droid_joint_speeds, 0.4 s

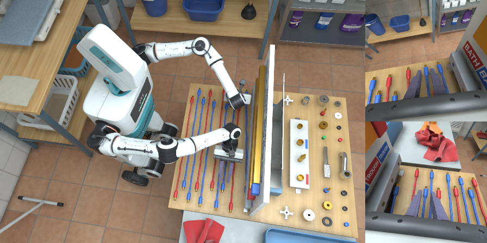R joints 101 -3 -124 49 -89 98 -50, 593 -186 841, 7 -64 -77, -99 -11 0, 28. L joints 105 16 -125 69 -88 100 -37, 543 292 841, -8 64 -77, 99 12 0, 28. Torso joints 249. Base. Camera 607 -512 2159, -20 38 -90, 95 31 -8

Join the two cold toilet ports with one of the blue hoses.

[-0.15, -0.12, -0.03, -0.41, 0.02, 0.07, -0.33, 0.81, -0.05, 0.05, -0.03, 0.04, -0.04, -0.06, 0.02, 0.78, 0.000, 0.000, 0.000, 0.000]
